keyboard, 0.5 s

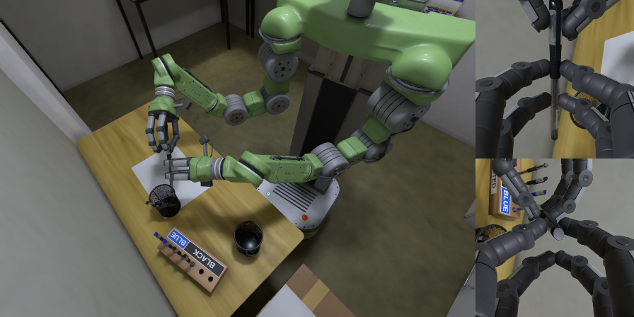R -242 522 415, 0 41 -91, -24 -89 -40, 8, tips 18 -13 146, 18 11 147, -18 6 146, -18 -6 146. L -219 558 365, -93 29 23, 37 70 61, 5, tips 18 10 146, 18 -10 146, -18 -9 146, -18 10 146. Base. Camera 805, -3 82 58, 100 4 0

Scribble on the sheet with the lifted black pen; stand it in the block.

R> w1 z3 thumb 0 -7 2 index 0 8 2 middle 0 9 3 ring 0 -9 3 L> x5
